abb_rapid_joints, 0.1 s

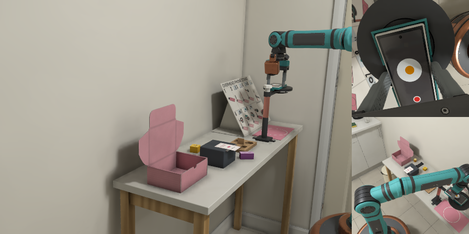R joints 1 -1 94 0 87 -114, 642 -11 269, 0 0 -100, -92 -39 0, 66. Camera -632 1549 558, 79 -57 -24, -58 -81 2
MoveAbsJ [1.2,-1.4,94.1,0.1,87.4,-114.4], vmax, fine, tool0;
g_MoveTo 66.3;

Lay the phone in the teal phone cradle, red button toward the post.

MoveAbsJ [1.1,-1.5,94.4,0.1,87.2,-114.3], vmax, fine, tool0;
g_MoveTo 82.3;
